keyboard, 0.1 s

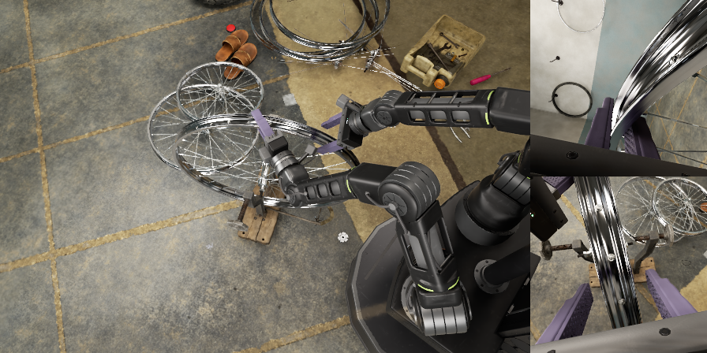R 105 1109 599, -53 83 17, 21 -7 97, 68. L -83 1066 649, -45 1 89, 0 100 -1, 15. Camera 1783, -5 92 40, 100 6 0

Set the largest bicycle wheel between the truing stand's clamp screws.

R> a4 f6 w1 x4 L> x15
